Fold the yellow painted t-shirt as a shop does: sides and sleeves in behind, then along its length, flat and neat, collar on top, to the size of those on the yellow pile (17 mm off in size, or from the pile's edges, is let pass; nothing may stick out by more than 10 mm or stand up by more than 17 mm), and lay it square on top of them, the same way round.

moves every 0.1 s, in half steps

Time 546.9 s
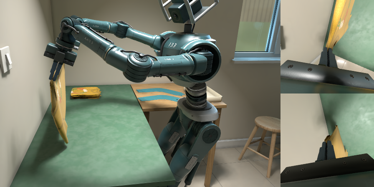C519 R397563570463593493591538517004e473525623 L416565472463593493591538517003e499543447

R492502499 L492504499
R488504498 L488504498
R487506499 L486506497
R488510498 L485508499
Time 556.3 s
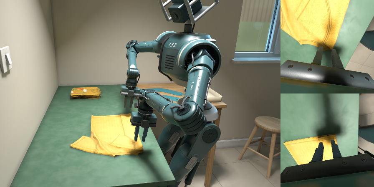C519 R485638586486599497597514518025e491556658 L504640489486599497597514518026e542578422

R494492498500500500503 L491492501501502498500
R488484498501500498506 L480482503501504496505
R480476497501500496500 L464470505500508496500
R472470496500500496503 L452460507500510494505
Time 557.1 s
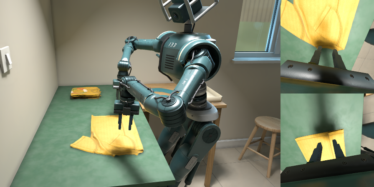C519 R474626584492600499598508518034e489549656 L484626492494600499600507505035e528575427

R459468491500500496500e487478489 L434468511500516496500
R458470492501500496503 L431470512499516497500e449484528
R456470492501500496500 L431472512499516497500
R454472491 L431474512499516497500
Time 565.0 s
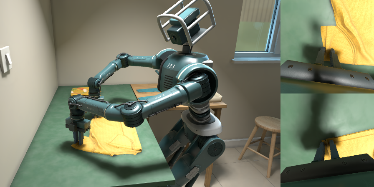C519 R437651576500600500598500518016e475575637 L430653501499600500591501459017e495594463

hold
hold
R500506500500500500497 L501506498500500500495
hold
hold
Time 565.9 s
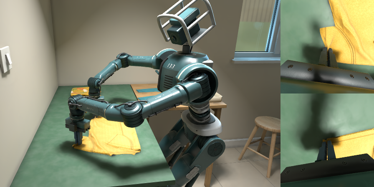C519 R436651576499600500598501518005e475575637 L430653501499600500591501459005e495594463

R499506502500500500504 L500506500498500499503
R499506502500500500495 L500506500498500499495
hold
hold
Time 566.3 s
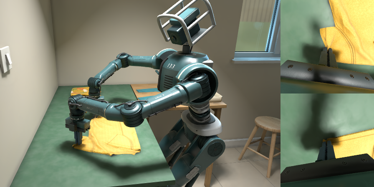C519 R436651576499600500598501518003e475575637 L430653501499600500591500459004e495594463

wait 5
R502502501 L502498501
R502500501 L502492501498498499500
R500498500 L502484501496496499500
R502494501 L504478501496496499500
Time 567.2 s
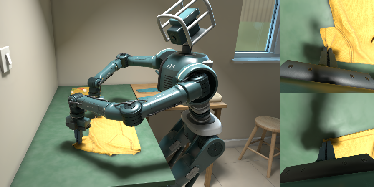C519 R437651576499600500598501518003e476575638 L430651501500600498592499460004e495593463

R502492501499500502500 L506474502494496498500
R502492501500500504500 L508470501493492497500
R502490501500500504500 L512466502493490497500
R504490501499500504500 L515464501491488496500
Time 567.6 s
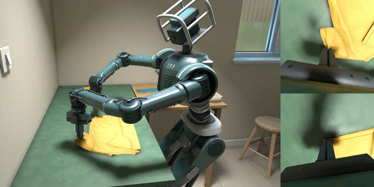C519 R437649577497600500598503518003e476574639 L432644501502600493594496466004e494590463

R504490500498500506500 L520464503488486498500
R506490500499500508500 L524464505487484499500
R508490501499500508500 L528466504487482499500
R508492501497500507500 L533470504487480499500e498482495
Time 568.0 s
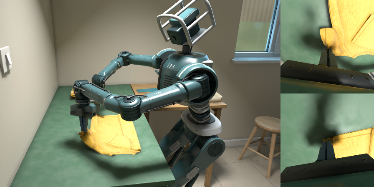C519 R439647577491600498598509518003e478572641 L438636502504599484597493479004e493587463

R508492501499500508500 L536474507489478500500e500476489
R510494502499500508500 L538476508490478503500e501474485
R510494502498500510500 L540480507490478503500e501472485
R512494502498500510500e510490514 L542482508492476505500e501470485
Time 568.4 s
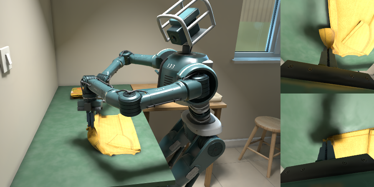C519 R441645577484599497597516517003e479572644 L446631504504597477600494495004e493582460

R512494502498500510500 L546482509490476509500e505472482
R512494502498500510500 L548486508492476510500e504472484
R512498502499500508500 L548490508494474510500e502472488
R512500502499500508500 L546494509493474512500e502466490
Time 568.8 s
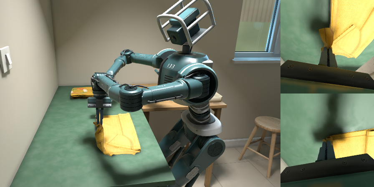C519 R443644578478597496596523517003e481570647 L456629506501596472599503514004e494576457

R512500502498500510500e508502514 L546498509495476513500e502466490
R511500504498500512500 L547502507497476514500e504476491
R512500502498500512500 L546506509498476516500e503486493
R513504501498500510500 L548512510495476518500e502488494
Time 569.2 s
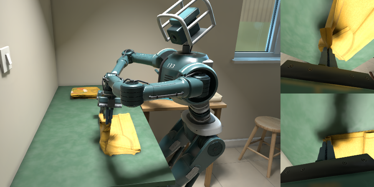C519 R446644578470595494594531517003e483571650 L466629508494595468594516530004e495570455

R510502502498500510500 L546512509497476518500e501482498
R512502502498500512500 L542514508500478517500e501486498
R510502502498500512500 L540516507500480517500
R510502502498500510500 L538518506502480518500
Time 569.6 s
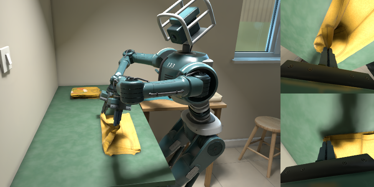C519 R448645579462592493591539516003e485571652 L476633509487593466585528544004e495568455

R507504503498500510500 L536522507504480519500
R508506501498500510500 L532526506504482519500
R508506501498500510500 L530530505504484519500
R508506501498500510500 L526532506504486517500
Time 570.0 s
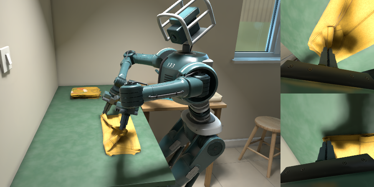C519 R450646579455589492588546516003e487573654 L482638510478592467574538555004e494572455

R506508500499500508500 L520532503506488513500
R504508501 L516532504506490511500
R502506501500500504500 L512530502505490510500
R502506501 L510528502505492508500
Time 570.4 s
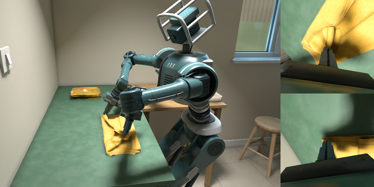C519 R451647579451587491586549515003e487575654 L486645511472591468566542562004e494577456

R502506501499500502500 L506524500504496506500
R500504500499500502500 L504522501503498503500
R500504500 L502516501501498503500e498506506
L500512500501498503500e498502499
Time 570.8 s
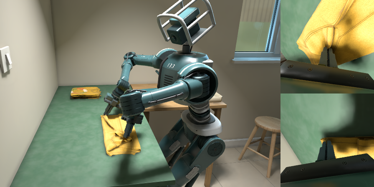C519 R451649579451587491585550515003e487576654 L486649511470590469564543564004e495580456

hold
hold
R500502500
L500502500
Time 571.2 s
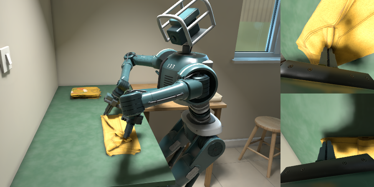C519 R451649579451587491585550515003e487576654 L486650511470591470563543565004e495580456

hold
hold
hold
R498498499501500496500 L498498499503500499500
R496498499500500494500 L494496498506500496500
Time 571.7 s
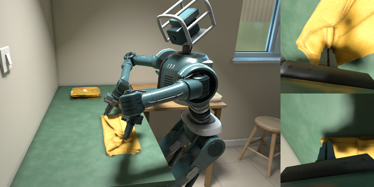C519 R451648579452587492586549515003e487576654 L486650511470591470564542565004e495580455

R494498498501500492500 L493496497507500494500
R496498499502500490500 L493498497506498496500
R496498499502500490500 L494498498504500495500
R496498500501500492515 L494496498504500495515
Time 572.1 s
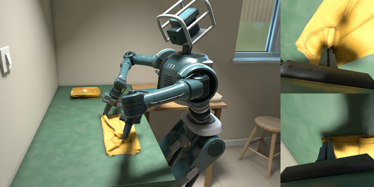C519 R450648579458590492589543516003e486575653 L485649511474593474565537567004e497580452

L496498499503500497500
L498500499
hold
hold
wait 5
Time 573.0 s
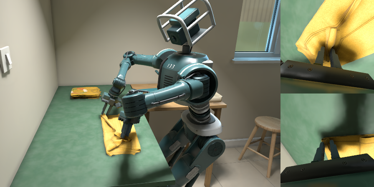C519 R450648579459591493590541516018e486574653 L484649511476594475566535567019e497579451

hold
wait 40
R503498499501500496500 L502500501503500497500
R506498500501500492500 L505498504504500495500
R508498501502500490500 L508498507507500492500
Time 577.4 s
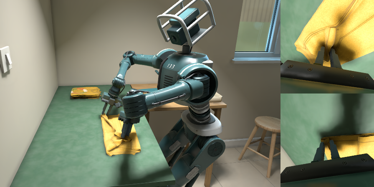C519 R451648579463593493591538516018e486574653 L485648511478595477566532568019e497579450

R511498504503500486500 L509498510510500491500
R516496502503500486500e495484496 L513498511512500490500
R520496503501500485500e498484499 L514498514511500489500
R524498505501500487500e503494503 L517500517508500490500
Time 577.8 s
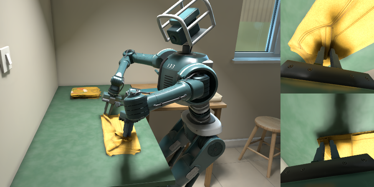C519 R454647580473596495595528517018e485571652 L488648514485598485568521570019e499580448

R526502506502500488500 L519500518507500492500
R528502504502500490500 L521500519507500492500
R526500504502500490500 L520500516507500492500
R524498505502500488500 L516498519509500493500
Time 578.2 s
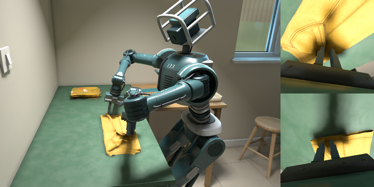C519 R460647581480598496596520517018e486571653 L492648518491599491569513571019e499582449

R522494504502502488504 L514494520509498493503
R518484503501506485500 L514484520509496493500
R515474501501508485505 L510474519509494493504
R508464501501510485500 L504466519507494494500
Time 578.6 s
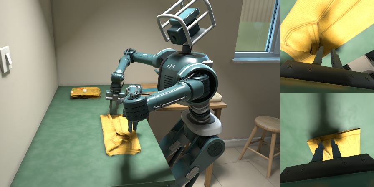C519 R464643581490600498599510513024e486570653 L494644522496600497567504574024e499582449

R502460501501512487503 L500460517504492495503
R496454499502512490500 L497456518503490497500
R494448500501512492500 L494452517503488497500e491472507
R490444498500514494500e498472493 L491450514503488497500
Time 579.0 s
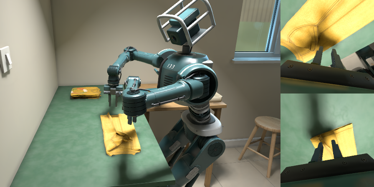C519 R463632581497600499600503504027e486566653 L493634526499600500561501579027e497578451

R486446497500514494503 L491450512501490498503
R486456497501510496500 L493460508500492500500
R490470498501506498500 L493472506500492500500
R496484500 L495484502
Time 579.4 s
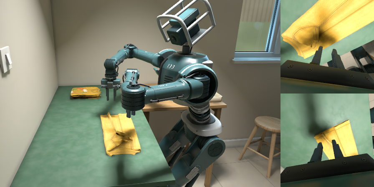C519 R461624581500600500600500497030e486562652 L492626527499600500556500583030e496573452

hold
hold
hold
R493504497501498498479 L494504489501500498479
R485506494501494498500 L486506475503502499500
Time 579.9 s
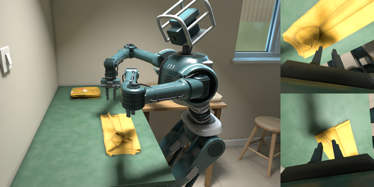C519 R460624581500600500600500498025e485562651 L491626527500600500556500583026e496573452

R479508492501490496500 L477508459505502498500
R473512492500488494500 L472512451505502498500
R469518492500486494500 L468518445506502496500
R467524492500484494500 L466524442
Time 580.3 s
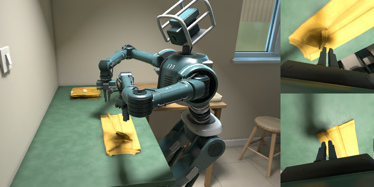C519 R455627579504600501600496507008e482563647 L485629516502600504558495582008e503575442

R472528494500486496500 L471528448503500497500
R481532495501488498500 L474530460
R486538497500492500500 L480536473
R492542499500494500500 L486542480
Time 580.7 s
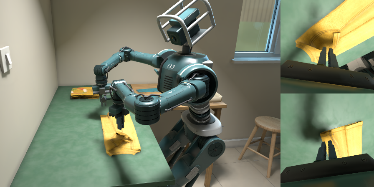C519 R450633578506600501599493516008e479566644 L480636507504600506558493582008e508579436

R496542500500496500500 L492542488
R498542499 L494540493
R498540499 L497538497e502510501
R499536502 L498534499
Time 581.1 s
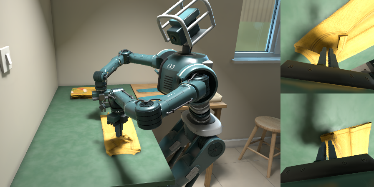C519 R449643578507600501598493517008e478570642 L479645505504600505558493581008e510582435

R499532502 L500532500
R500530500 L502530501
R500524500500498500500 L500524500
R502520501 L499518502
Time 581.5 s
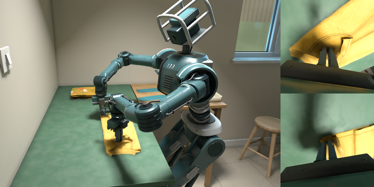C519 R449649578507600501598493518008e478573642 L479651505504600505558494581008e510585436

R500512500 L499512502
R500508500 L500508500
hold
hold
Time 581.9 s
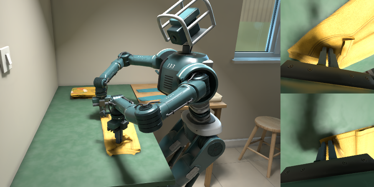C519 R449651578506600501598493518008e478574641 L479652505503600505558494581008e510586436

hold
R502504501 L501504503
R504504501500500500504 L504504506500500500507
R506504500 L506504507
R504504501500500500505 L504504506501500498507
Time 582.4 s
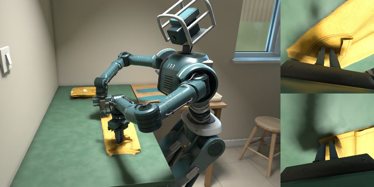C519 R450651578506600501598494518016e478574642 L479652507503600505558494581019e509586436

R504504501 L504504506
R504502501500500500504 L505504504500500500507
R506502500 L506504507
R506504502500502500505 L504504506500500500507
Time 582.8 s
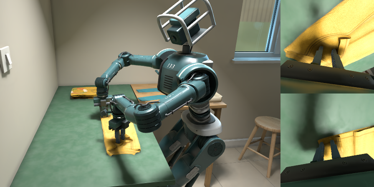C519 R451651578506600501598494518024e478574642 L480652508503600505558494581031e509586437

R506504502 L506504507
R504502501499500497504 L505504504501500498507
R506502502 L506504507
R506504502500500500504 L504504506501500498507
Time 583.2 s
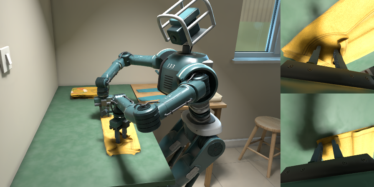C519 R452651578506600501598493518032e479574643 L481652509503600505558494581044e508586438

R506504500 L506504507
R504502500500500500505 L504504506500500500507
R506502500 L506504507
R504504501501500498504 L505504504501500498507
